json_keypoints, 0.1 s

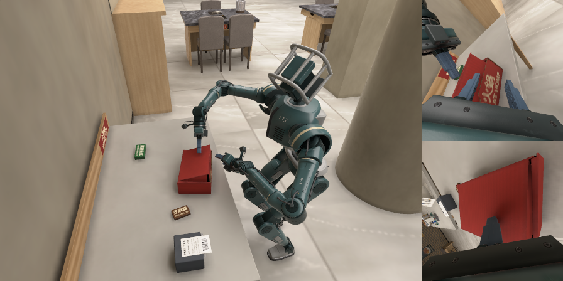R 517 -41 914, 14 60 -79, -17 -77 -61, 0. L 406 7 873, 37 -83 -41, -61 12 -79, 55. Base. Camera 658 1036 1810, -15 -78 -61, -98 19 -1
{"right": {"points": [500.3, -113.0, 1009.0, 518.3, -33.6, 920.3, 514.9, -49.0, 908.0]}, "left": {"points": [361.6, 106.8, 923.1, 382.9, 11.5, 843.9, 428.6, 2.3, 902.9]}, "base": [0.0, 0.0, 0.000]}

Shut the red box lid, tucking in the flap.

{"right": {"points": [492.8, -99.5, 998.0, 510.3, -20.0, 909.3, 506.9, -35.4, 897.0]}, "left": {"points": [358.7, 141.8, 920.5, 389.4, 42.6, 849.6, 425.8, 35.6, 915.0]}}
